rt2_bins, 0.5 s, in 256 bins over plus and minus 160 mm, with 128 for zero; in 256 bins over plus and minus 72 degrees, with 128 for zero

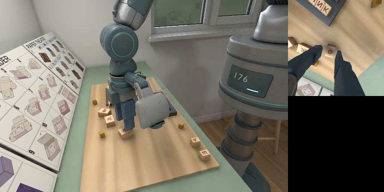R 625 -95 65, -1 0 -100, -3 100 0, 40. Base. Camera 768 242 381, -44 -74 -51, -84 53 -4

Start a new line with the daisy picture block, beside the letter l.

0 129 128 119 128 128 128 142 128 128 128
